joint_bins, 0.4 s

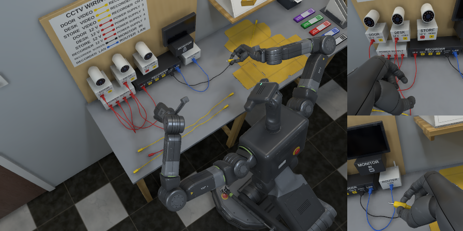R joints 152 59 -93 130 -100 76 -57, 490 -142 1027, 37 60 -71, 85 -52 1, 0, tips 16 36 123, 16 57 124, 7 45 63, -10 43 56, -22 42 51. L joints 153 75 -87 111 -78 86 -115, 465 297 1055, 11 -46 -88, -97 -24 0, 17, tips 15 -25 124, 15 -70 125, 6 -43 74, -10 -40 66, -21 -39 59. Torso joints 100. Base. Camera -46 664 2246, 36 -27 -89, -65 -76 -3

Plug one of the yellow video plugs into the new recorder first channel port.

122 111 167 131 140 171 156 0 128 128 128 128 128 128 128 128 128 128 128 128 128 128 128 128 128 128 128 128 128 128 44 128 128 128 128 128 128 128 128 128 128 128 128 128 128 128 128 128 128 128
